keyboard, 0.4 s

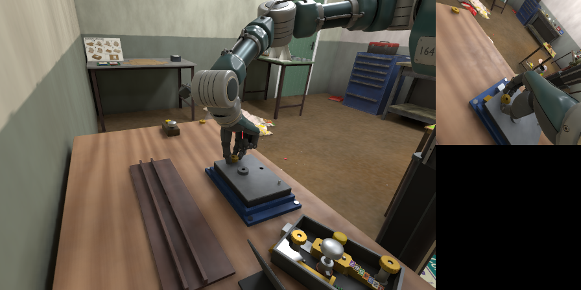R 54 298 535, 0 100 0, 63 0 77, 22, tips 15 27 125, 24 65 125, 7 64 125, -10 40 66, -21 39 59. Base. Camera 361, 2 45 89, 100 -4 0

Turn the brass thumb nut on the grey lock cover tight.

> f1 s1 e23 x21 thumb 3 30 -10 index -2 -9 -4 middle -1 -10 -5 ring 0 0 -3 little 1 0 -3
